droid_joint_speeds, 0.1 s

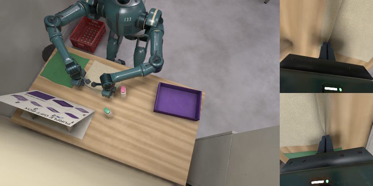R joints 104 21 -108 74 -74 81 -42, 546 -108 841, 0 0 -100, 100 3 0, 2. L joints 94 20 -92 73 -87 90 -36, 549 92 840, 1 0 -100, -100 -3 -1, 2. Torso joints 248. Base. Camera 859 347 1883, -34 -6 -94, -32 94 5

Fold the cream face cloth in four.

[0.17, 0.19, 0.07, 0.39, 0.00, -0.02, 0.28, 1.00, 0.12, 0.12, 0.04, 0.29, 0.01, 0.06, 0.15, 0.99, 0.000, 0.000, 0.000, 0.00]
